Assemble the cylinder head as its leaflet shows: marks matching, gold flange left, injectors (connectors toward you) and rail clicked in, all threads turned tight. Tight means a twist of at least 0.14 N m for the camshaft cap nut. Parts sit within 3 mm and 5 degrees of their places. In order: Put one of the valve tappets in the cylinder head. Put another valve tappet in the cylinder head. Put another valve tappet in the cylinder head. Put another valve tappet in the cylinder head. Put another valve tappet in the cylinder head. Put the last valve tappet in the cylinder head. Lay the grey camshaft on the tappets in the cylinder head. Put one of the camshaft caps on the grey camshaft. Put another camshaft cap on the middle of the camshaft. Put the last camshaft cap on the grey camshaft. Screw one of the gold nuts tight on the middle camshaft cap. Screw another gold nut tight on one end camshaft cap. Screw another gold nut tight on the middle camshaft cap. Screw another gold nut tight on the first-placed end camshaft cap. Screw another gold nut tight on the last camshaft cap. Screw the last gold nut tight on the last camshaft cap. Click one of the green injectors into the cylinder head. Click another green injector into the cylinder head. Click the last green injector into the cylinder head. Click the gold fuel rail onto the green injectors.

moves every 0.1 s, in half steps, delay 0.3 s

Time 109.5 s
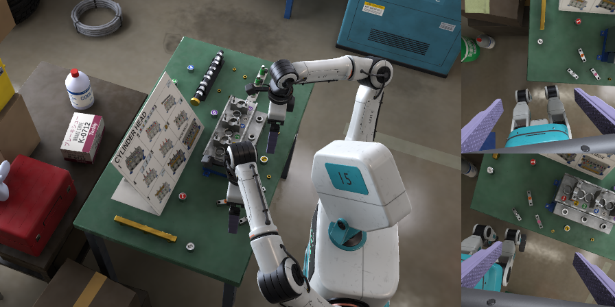C556 R546837491500600500514500599128e615789513 L518835424500600500514500599128e539786354

hold
R500494500 L500494500
R500482500e500482500 L500482500e500482500
R500466500e500464500 L500466500e500464500
R500454500e500456500 L500454500e500456500
R500450500e499456497 L500450500e501458503
R500454500e499458497 L500454500e501458503
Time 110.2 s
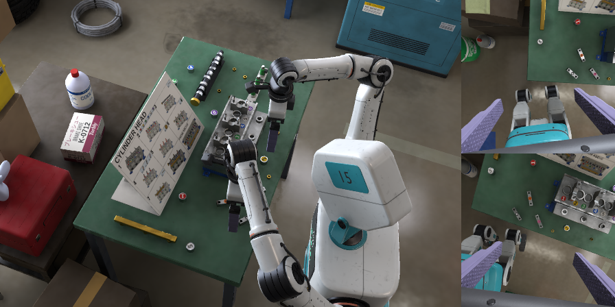C556 R546831491500600500514500599128e615785513 L518829424500600500514500599128e540782354

R500458500e500460500 L500458500e500460500
R500460500e500460500 L500460500e500460500
R500464500e502462501 L500464500e499460497
R500476500e502466505 L500476500e498464495
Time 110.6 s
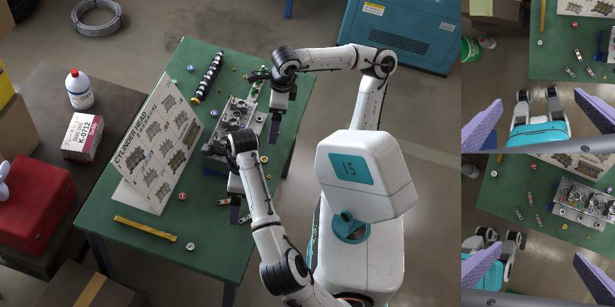C556 R546822491500600500514500599128e615776512 L518820424500600500514500599128e540773355

hold
hold
hold
hold
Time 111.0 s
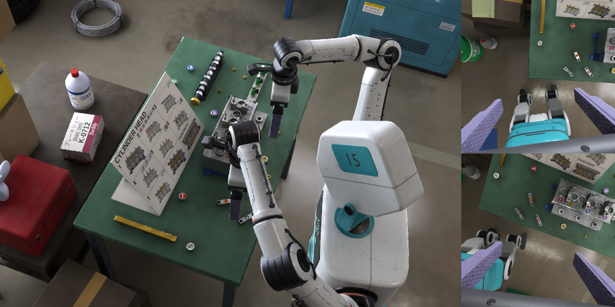C556 R546817491500600500514500599128e615769513 L518815424500600500514500599128e539766354

hold
B500500501
B500500505
B500500511
B500500518
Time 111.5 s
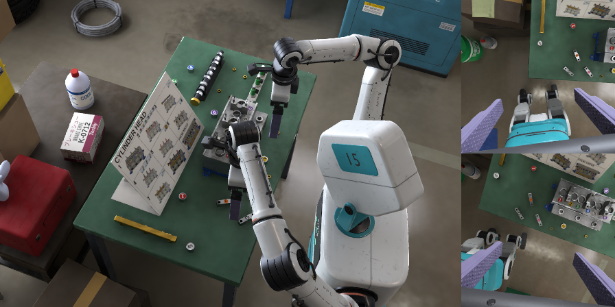C556 R546817491500600500514500599128e615770513 L518815424500600500514500599128e539766354

B500500525
R499500497 B500500532
B500500538
L499500497 B500500544
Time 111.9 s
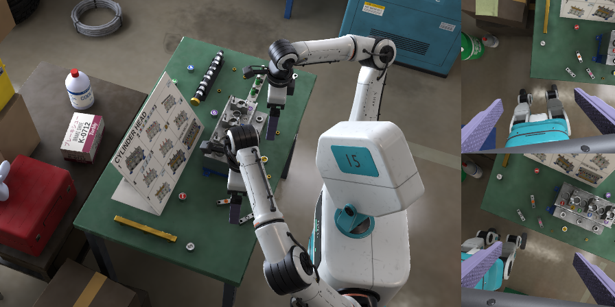C556 R541817488500600500509500600128e609770513 L517815419500600500509500600128e542766351

B500500550
B500500555
B500500560
R498500499 B500500564
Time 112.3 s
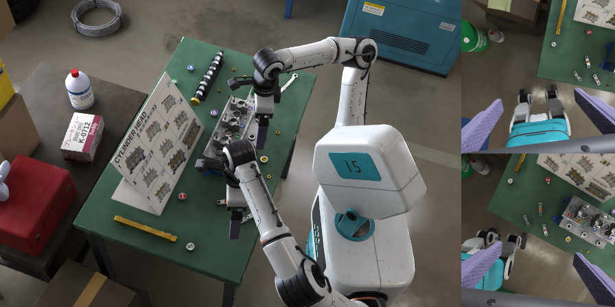C556 R530817478500600500495500600128e594769512 L515815407500600500495500600128e549766342

B500500568
B500500572
B500500576
B500500578
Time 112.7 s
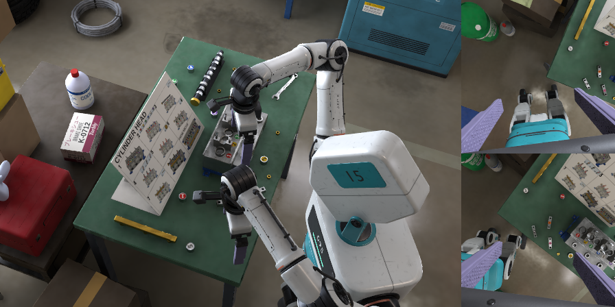C556 R516817461500600500476500597128e572769507 L515815389500600500476500597128e561766332

B500500580
B500500582
B500500584
L501500498 B500500584
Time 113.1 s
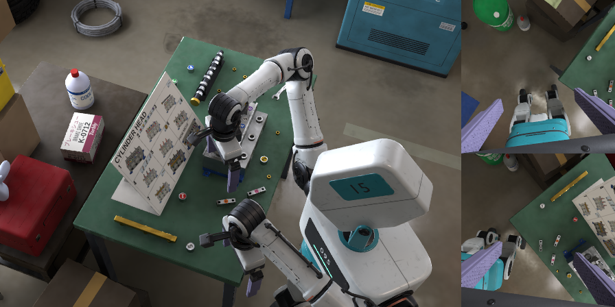C556 R503817435500600500451500587128e548769496 L521815364500600500451500587128e578766323

B500500584
B500500583
B500500582
B500500580
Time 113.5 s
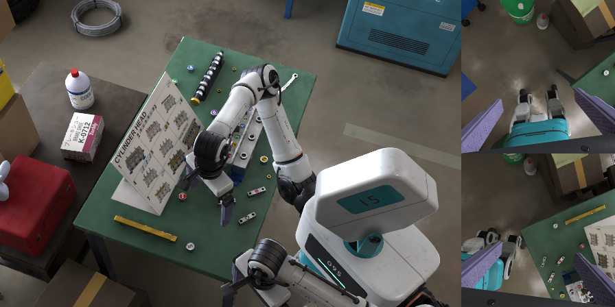C556 R498817410500600500433500574128e525769477 L532815346500600500433500574128e599766318

B500500578
B500500576
B500500573
B500500569
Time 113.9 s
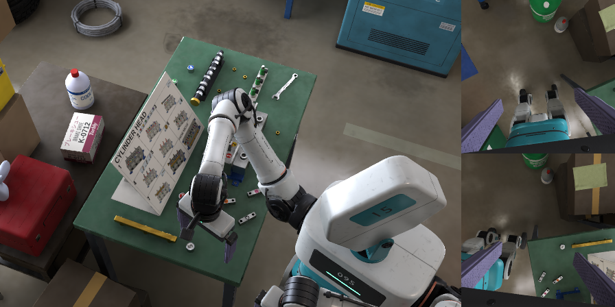C556 R499817383500600500417500555128e509769455 L547815329500600500417500556128e619766318

L499500502 B500500564
B500500559
B500500555
B500500550
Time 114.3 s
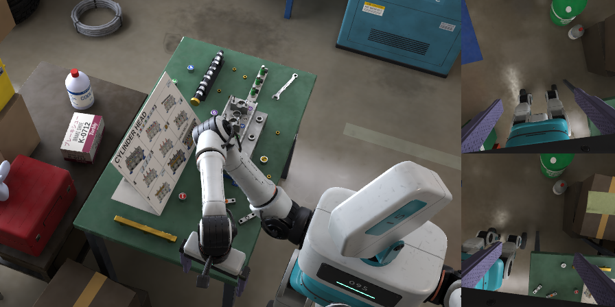C556 R505817360500600500407500537128e499769433 L564815317500600500407500537128e636766322

B500500544
R499500502 B500500537
B500500531
B500500525
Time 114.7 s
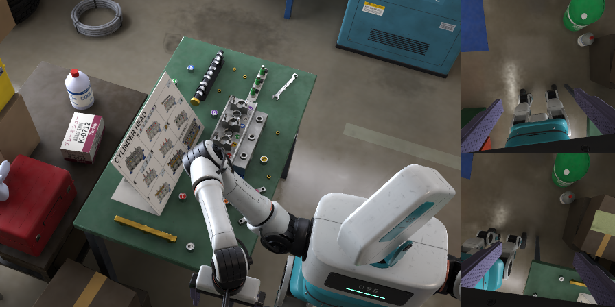C556 R512817345500600500402500522128e495769416 L577815312500600500402500522128e648766328

B500500518
B500500512
R499500502 L497500501
B496500501
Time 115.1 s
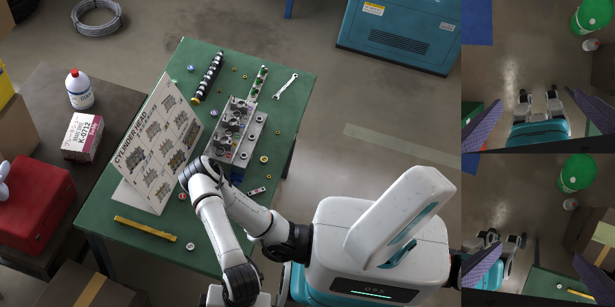C556 R516817338500600500401500514128e494769407 L584815310500600500401500514128e653766331

B490500499
B481500500
B473500501
B465500501
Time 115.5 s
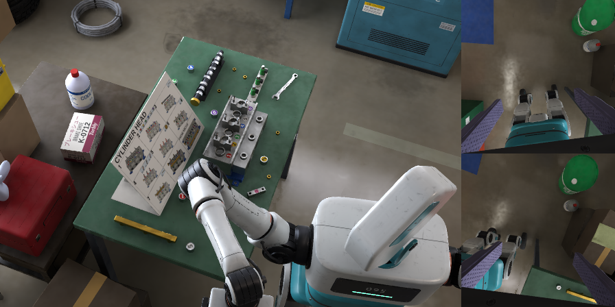C556 R517817340500600500401500513128e494770408 L584815312500600500401500513128e654766333

B458500500
B452500500
B447500501
B442500501
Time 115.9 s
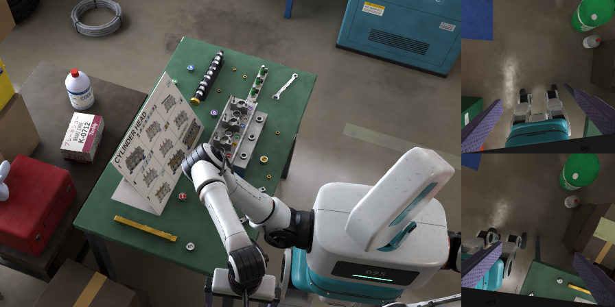C556 R519817353500600500401500513128e496770422 L586815325500600500401500513128e656766348

B437500501
B434500501
B432500501
B430500501
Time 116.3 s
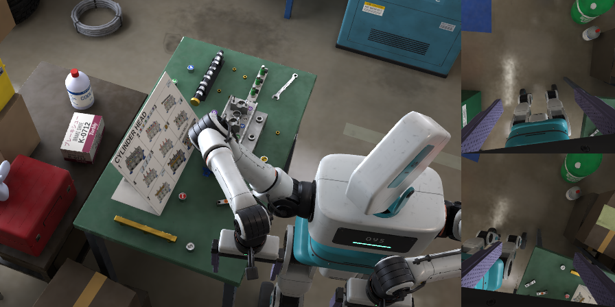C556 R523817378500600500401500513128e500770447 L590815350500600500401500513128e659766373

B430500501
B430500501
B432500501
B434500501
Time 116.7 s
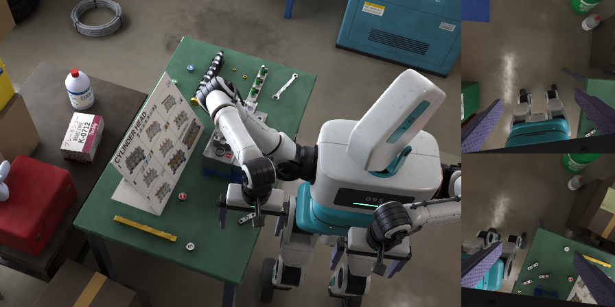C556 R527817408500600500401500513128e504770477 L594815381500600500401500513128e663766403

B438500500
B442500500
B447500501
B453500501
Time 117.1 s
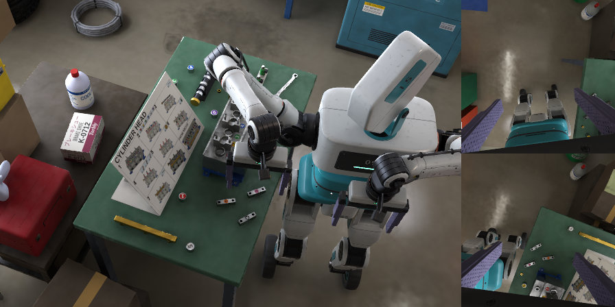C556 R531817437500600500401500512128e507770506 L598815410500600500401500512128e667766432

B459500500
B466500500
B473500501
B481500501
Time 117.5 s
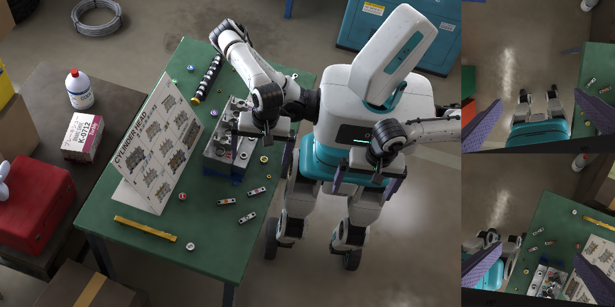C556 R533817458500600500401500512128e510770526 L601815431500600500401500512128e670766453

B490500500
B497500498
B500500493
B500500484
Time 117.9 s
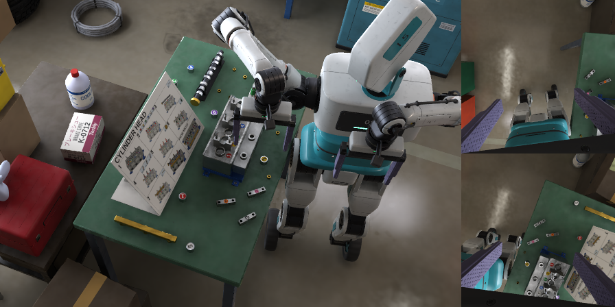C556 R534817467500600500401500512128e511770535 L602815440500600500401500512128e671766462

B500500473
R499498504 B500500464
R497500501 L497500501 B500500455
B499500447
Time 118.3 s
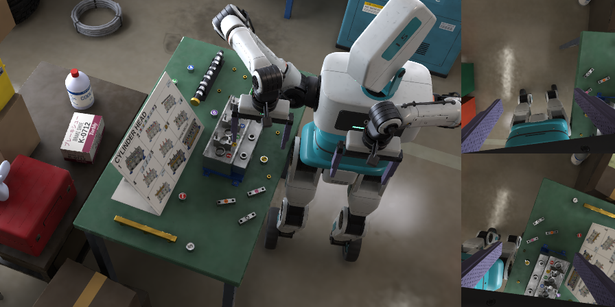C556 R532817470500600500401500517128e511770540 L598815440500600500401500517128e668766460

R499500502 B499500440
B500500434
B500500429
L498500499 B500500425
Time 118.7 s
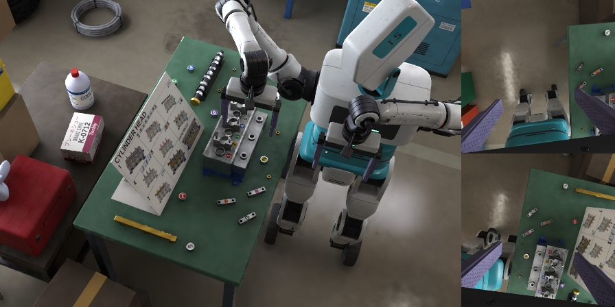C556 R523817486500600500405500532128e514770558 L584815446500600500405500532128e656766454

B500500422
R499500502 B500500421
B500500420
B500500421
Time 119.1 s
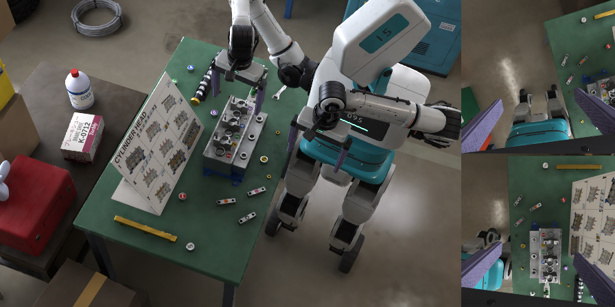C556 R516817510500600500415500552128e523770582 L566815457500600500415500552128e638766449

B500500423
B500500426
B500500430
B500500436
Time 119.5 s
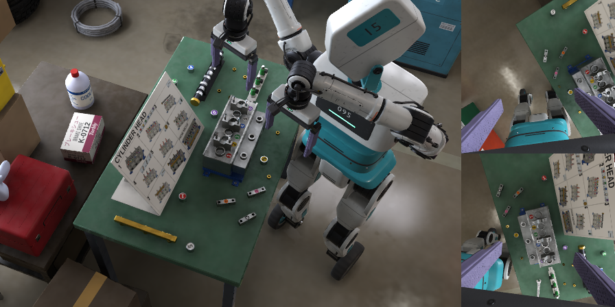C556 R515817540500600499432500573128e539770605 L549815476500600500432500573128e618766448

B500500443
L501500498 B500500450
R501500498 B500500458
B500500467
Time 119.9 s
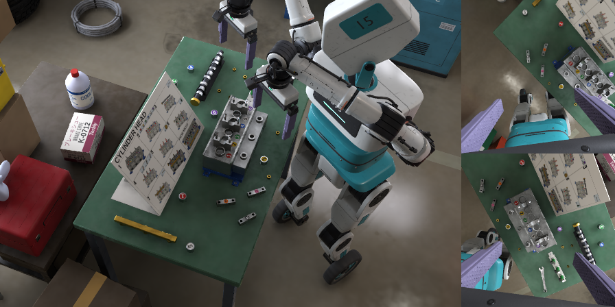C556 R518817558500600499445500584128e555770621 L541815489500600500445500584128e602766451

B500500476
L501500498 B500500486
R499500497
hold
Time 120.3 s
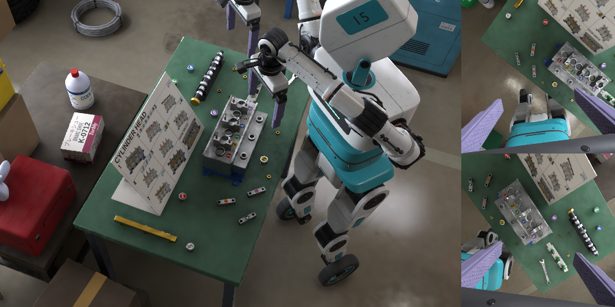C556 R522817569500600500454500589128e565770627 L537815498500600500455500589128e594766454

hold
hold
L500500500
hold
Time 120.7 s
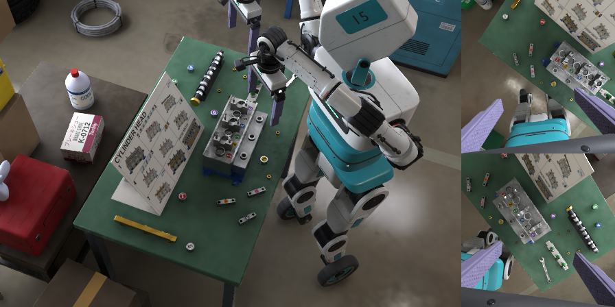C556 R522817570500600500455500589128e566770627 L537815499500600500455500589128e594766454

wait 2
R493502506497504501500
R478506519495512502500
R457514535492522503500
R440524550492532505500
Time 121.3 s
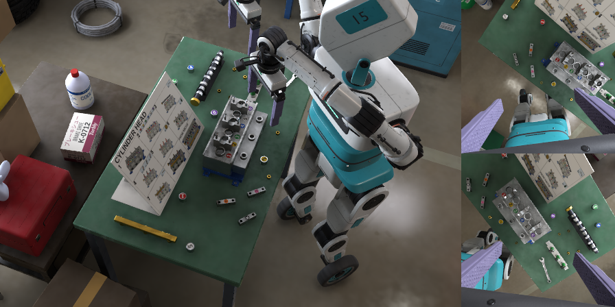C556 R521817570500600499456501590128e566770628 L537815499500600500455500589128e594766454

R428536567489540507500
R419554578488546504500e482568549
R414574587489550502500e475582548
R412598591491554501500e474592546
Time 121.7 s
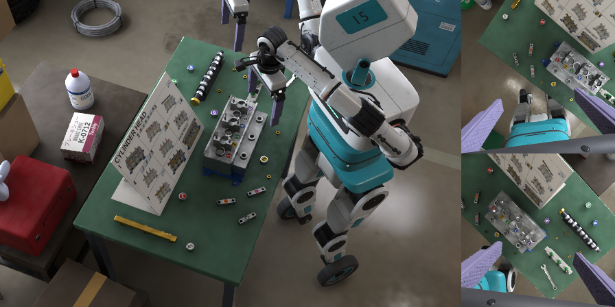C556 R509822581495600492478506597128e564778635 L537815499500600500455500589128e594766453

R418620587494554498500e471598538
R427638575498552495500e466600528
R439650560501546492500e462600516
R450656543505540491500e460598504
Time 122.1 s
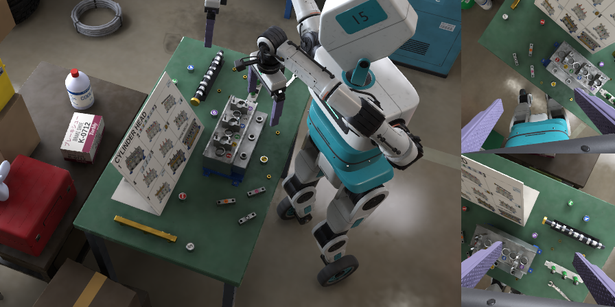C556 R491843600492599487517514598128e558798645 L537815499500600500455500589128e594766453

R460652526508534490500e457592494
R469640509510526491500
R475624497513520494500e465574485
R483604489511514498500e474556484
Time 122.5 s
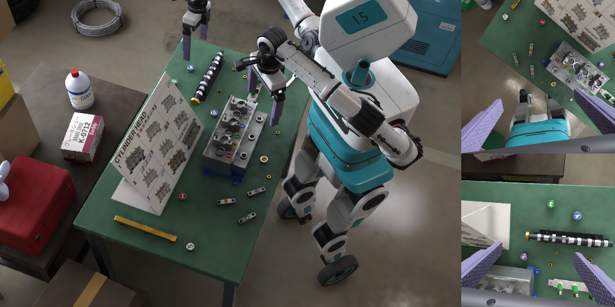C556 R479880610498600491549509587128e550820646 L537815499500600500455500589128e594766454

R486578486509508499500e479540483
R493554489507506498500
R497530492
hold
